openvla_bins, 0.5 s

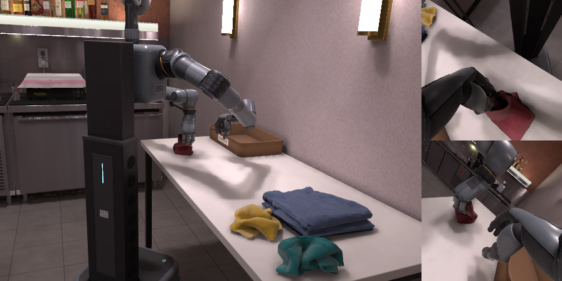R 55 -35 1862, -22 85 48, -52 -52 68, 38, tips 17 20 124, 26 74 125, 6 74 125, -15 74 121. L -129 -3 1919, -11 73 67, -13 -68 72, 0, tips 17 -42 122, 25 -58 124, 6 -59 124, -13 -54 121. Base. Camera 1367, 4 -97 -25

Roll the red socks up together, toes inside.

128 128 128 128 128 128 101 128 128 128 128 128 128 128 128 128 128 128 128 124 104 141 100 123 120 0 128 128 128 128 128 128 128 128 128 128 128 128 128 128 128
